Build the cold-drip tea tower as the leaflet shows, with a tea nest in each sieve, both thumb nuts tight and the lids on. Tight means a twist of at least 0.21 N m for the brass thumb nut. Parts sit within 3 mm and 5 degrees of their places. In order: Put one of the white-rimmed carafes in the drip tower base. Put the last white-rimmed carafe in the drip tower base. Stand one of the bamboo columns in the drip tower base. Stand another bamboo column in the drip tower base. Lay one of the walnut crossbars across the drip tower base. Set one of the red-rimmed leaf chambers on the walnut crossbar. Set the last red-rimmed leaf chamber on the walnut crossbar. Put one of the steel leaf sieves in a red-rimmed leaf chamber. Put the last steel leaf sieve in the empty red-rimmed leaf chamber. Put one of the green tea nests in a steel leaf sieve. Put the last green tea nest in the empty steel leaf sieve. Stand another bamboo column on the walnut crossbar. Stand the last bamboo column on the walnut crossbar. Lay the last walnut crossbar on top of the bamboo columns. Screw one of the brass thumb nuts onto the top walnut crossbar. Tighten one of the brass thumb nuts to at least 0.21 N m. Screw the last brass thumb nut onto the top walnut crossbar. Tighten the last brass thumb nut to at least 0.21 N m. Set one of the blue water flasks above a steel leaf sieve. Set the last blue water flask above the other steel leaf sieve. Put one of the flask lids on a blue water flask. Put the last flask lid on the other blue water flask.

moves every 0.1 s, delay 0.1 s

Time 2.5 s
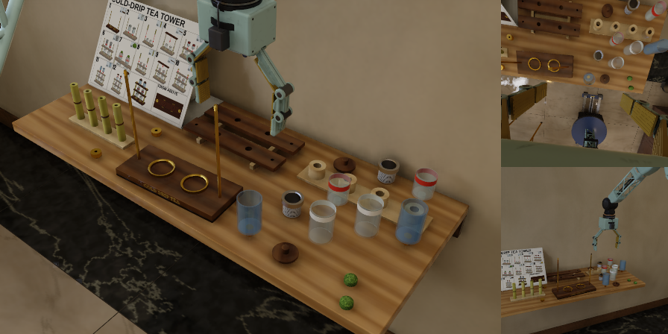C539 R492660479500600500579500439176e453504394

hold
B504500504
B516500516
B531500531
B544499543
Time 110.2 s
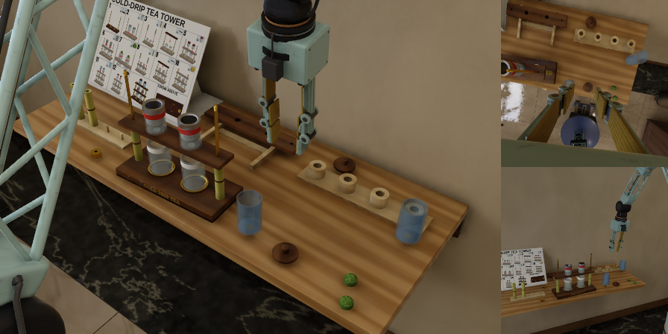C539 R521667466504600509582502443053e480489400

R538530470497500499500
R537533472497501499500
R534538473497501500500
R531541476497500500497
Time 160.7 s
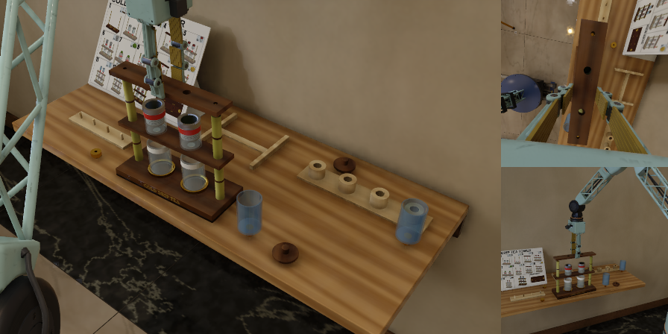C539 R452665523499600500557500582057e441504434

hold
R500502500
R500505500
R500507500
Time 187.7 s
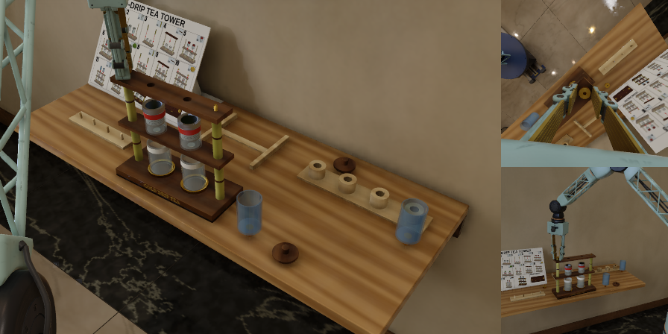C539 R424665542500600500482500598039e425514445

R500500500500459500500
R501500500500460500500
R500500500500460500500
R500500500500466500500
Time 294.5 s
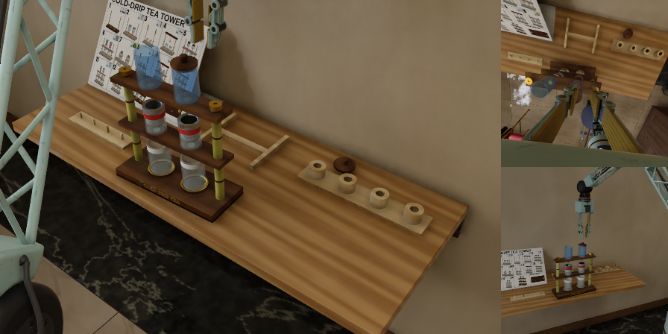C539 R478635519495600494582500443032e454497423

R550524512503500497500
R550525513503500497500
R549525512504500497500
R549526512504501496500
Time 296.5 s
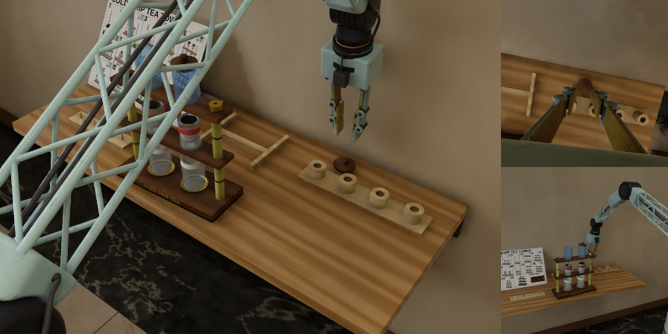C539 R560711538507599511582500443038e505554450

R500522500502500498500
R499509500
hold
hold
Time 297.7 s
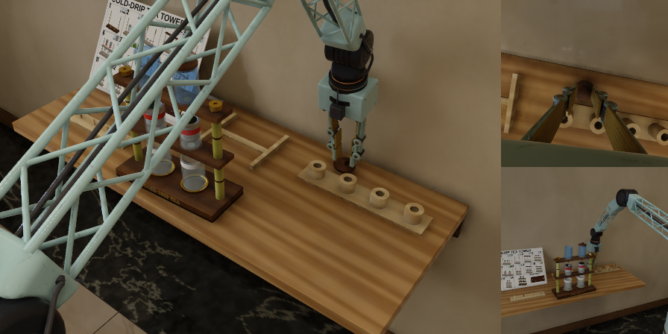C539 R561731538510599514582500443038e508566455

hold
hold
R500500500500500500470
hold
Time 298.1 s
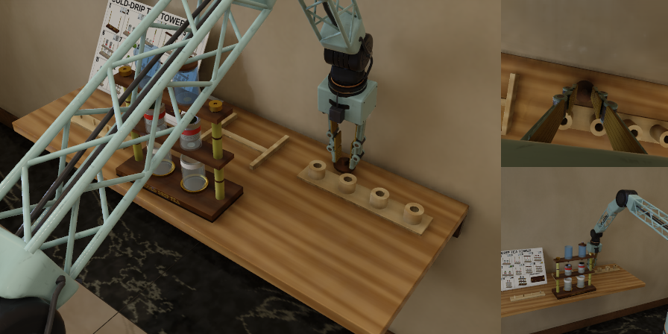C539 R561731538510598514582500443038e508566455

hold
hold
hold
hold
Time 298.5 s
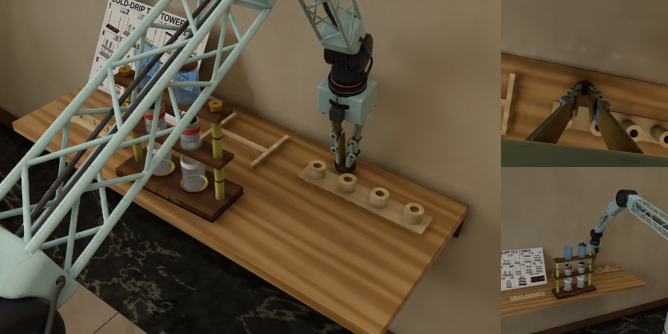C539 R561731538510599514582500443016e508566455

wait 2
R500493500
R500485500
R499471500
R497460500
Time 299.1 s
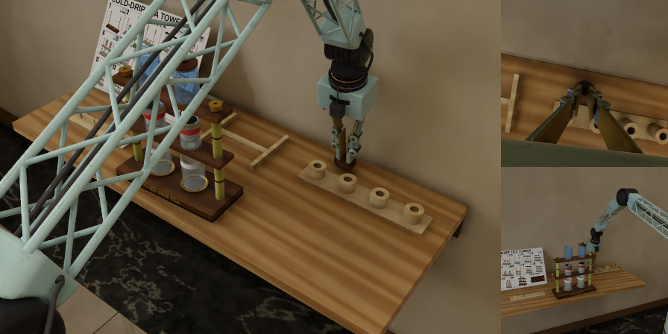C539 R561725539510598515582500443016e507561453

R493451499
R489447499
R485447499
R482448499
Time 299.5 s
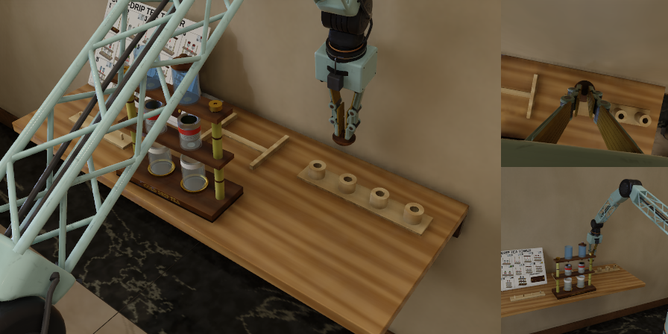C539 R556703538511598515582500443016e500544447

R477450498
R473453498
R468454498
R466457498
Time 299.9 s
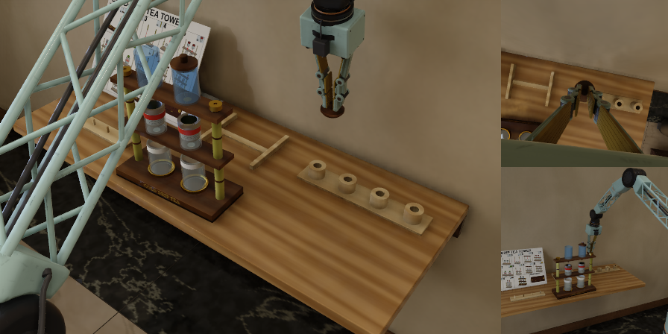C539 R545682537511598515582500443016e490528441

R463459498
R460461497
R458464497
R456466496
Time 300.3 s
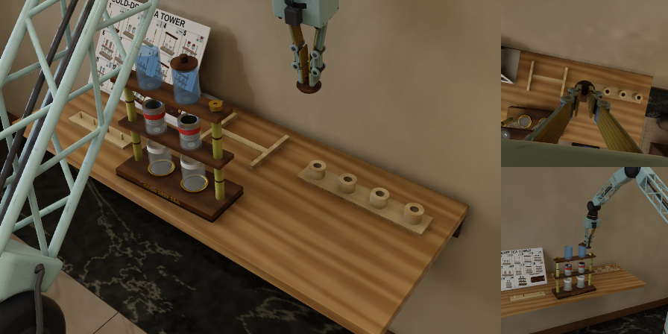C539 R530667536511598515582500443016e481518436

R454468497
R453470497
R453472497
R452474496
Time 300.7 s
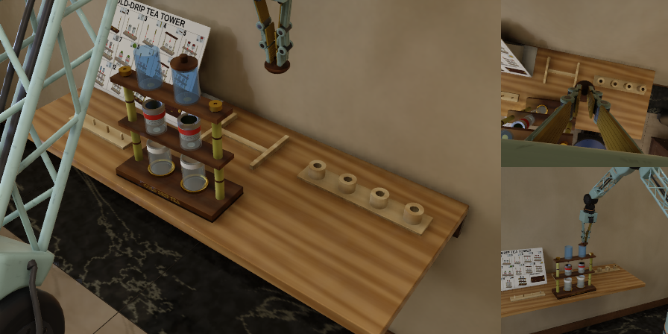C539 R508652535511598515582499443016e465504429

R451474496
R449476497
R449477497
R449478496
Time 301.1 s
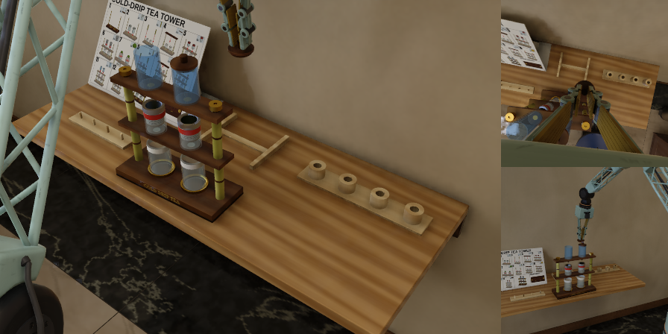C539 R487641533511598515582499443016e453497423

R449478496
R448479496
R447482496
R446485496
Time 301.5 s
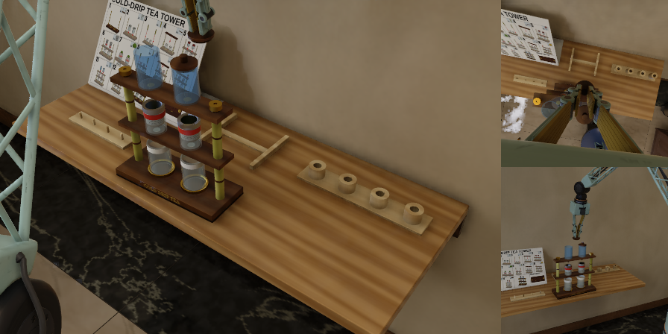C539 R465632532511598515582499443016e441491417

R446490497
R447496496
R457509497
R470519498
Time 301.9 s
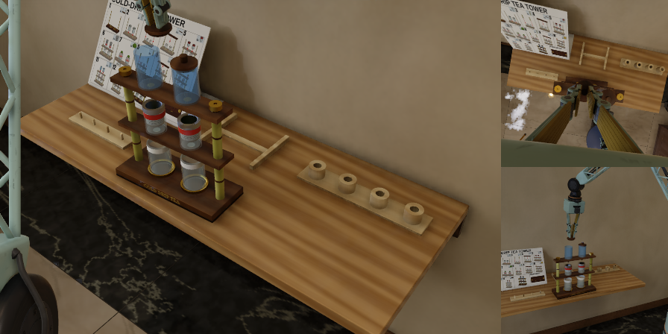C539 R445629530511598515582499443016e433489415

R485522500
R495517500
R500509500
hold
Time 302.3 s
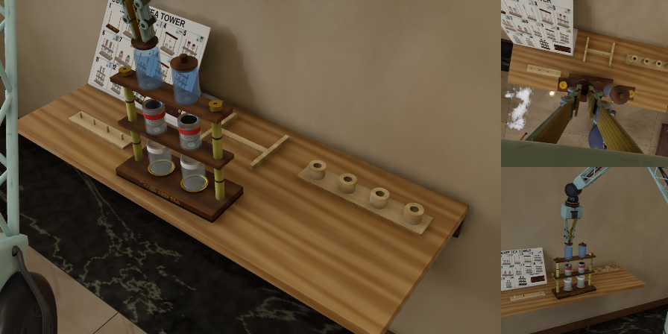C539 R440637530510599514582500443016e429491419

hold
hold
R500503500
R500507500
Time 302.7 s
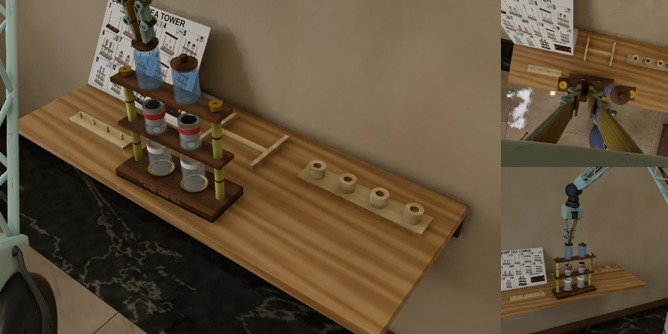C539 R440638530510599514582500443016e430491419

R500509501
R500509500
R500508500
R500507500
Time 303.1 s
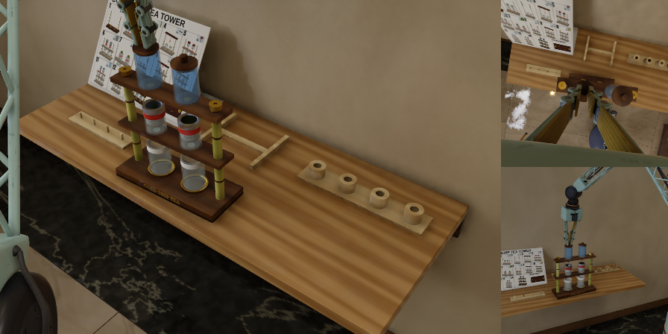C539 R440641530510599514582500443016e430492420

hold
hold
R500502500500500500516
hold
hold
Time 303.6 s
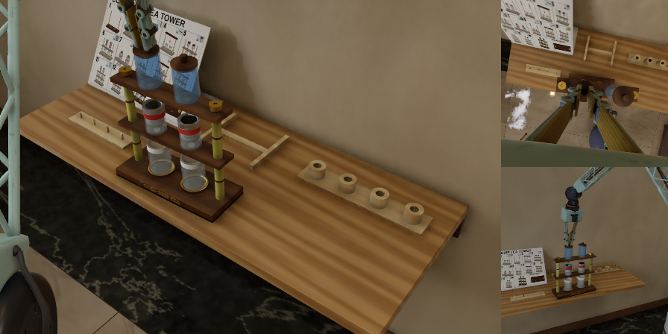C539 R440642530510598514582500443016e430492420

hold
R500500500
hold
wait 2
R500495500
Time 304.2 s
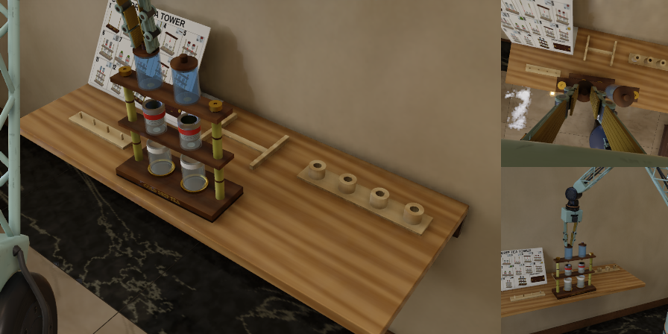C539 R440643530510598514582500443032e430492421

R500488500500500500510
R499476499
R498468497499500500533
R493462489
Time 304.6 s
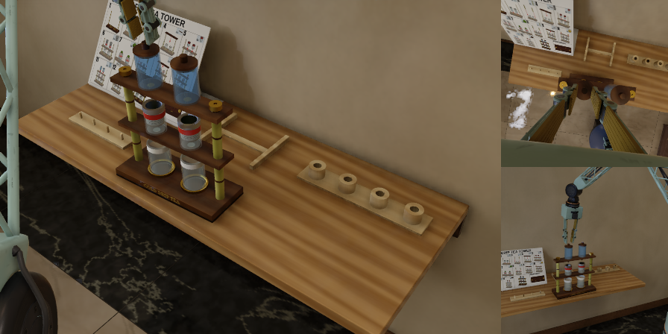C539 R440635530510598514582500443044e430491418

R486463480500500500537
R479471470
R476481465499500500529
R476490466
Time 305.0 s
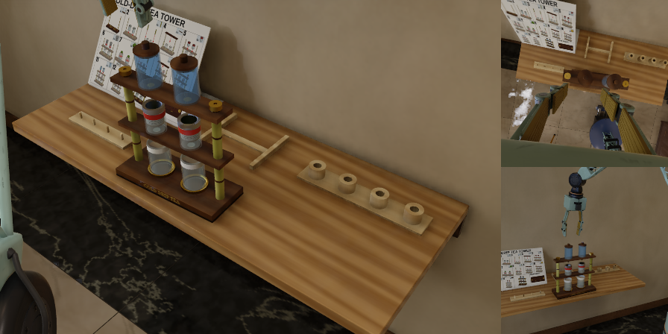C539 R433621520510598515582500443091e427483405

R479494469499500500513
R485498478
R491499486
R496501494
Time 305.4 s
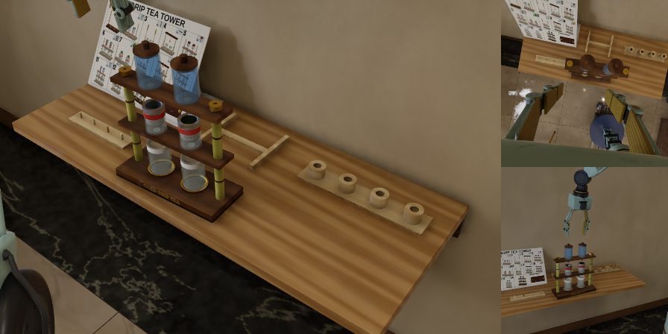C539 R425619508511598516582500443110e423476393

hold
hold
hold
hold
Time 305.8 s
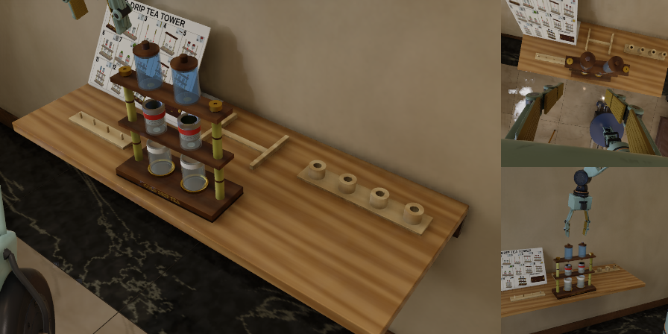C539 R424619508510598515582500443110e423477393

hold
R500500500
hold
hold
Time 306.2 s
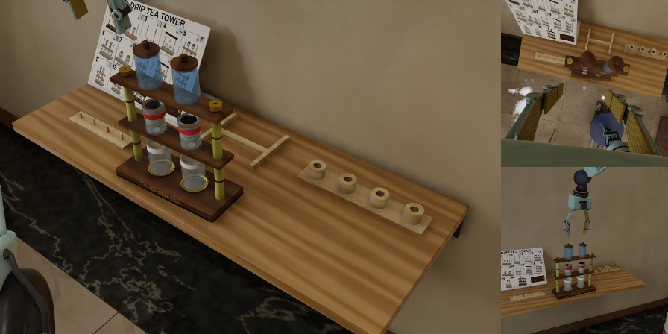C539 R424619508510598514582500443110e423477393

hold
hold
hold
hold
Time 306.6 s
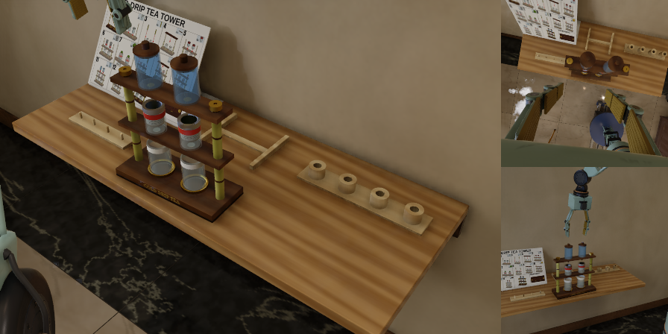C539 R424619508510598514582500443110e423477393

done
